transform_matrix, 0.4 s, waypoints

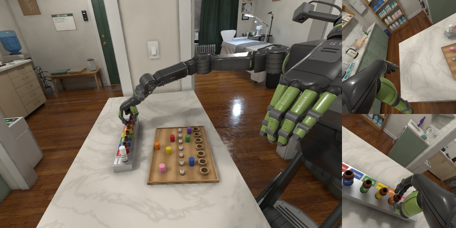R 649 -487 74, 4 -1 -100, 90 -44 4, 22, tips 15 28 124, 24 65 125, 7 65 125, -10 43 56, -22 42 51. L 449 128 335, 0 0 -100, -100 0 0, 96, tips 15 12 123, 21 -106 124, 4 -106 125, -13 -107 122, -28 -104 102. Base. Camera 746 290 511, -33 -81 -48, -91 41 -6
right matrix: 0.436 0.899 0.044 0.649 0.900 -0.436 -0.010 -0.487 0.010 0.044 -0.999 0.074; gripper: 0.022; thumb: 0.015 0.028 0.124; index: 0.024 0.065 0.125; middle: 0.007 0.065 0.125; ring: -0.010 0.043 0.056; little: -0.022 0.042 0.051
left matrix: 0.000 -1.000 -0.004 0.449 -1.000 0.000 0.001 0.128 -0.001 0.004 -1.000 0.335; gripper: 0.096; thumb: 0.015 0.012 0.123; index: 0.021 -0.106 0.124; middle: 0.004 -0.106 0.125; ring: -0.013 -0.107 0.122; little: -0.028 -0.104 0.102
base: 0.000 0.000 0.000

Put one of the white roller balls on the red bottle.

right matrix: 0.435 0.900 0.037 0.648 0.901 -0.434 -0.018 -0.487 0.000 0.041 -0.999 0.111; gripper: 0.033; thumb: 0.015 0.023 0.124; index: 0.024 0.070 0.125; middle: 0.007 0.071 0.125; ring: -0.010 0.040 0.063; little: -0.021 0.040 0.057
left matrix: 0.000 -1.000 -0.002 0.448 -1.000 0.000 0.000 0.129 0.000 0.002 -1.000 0.336
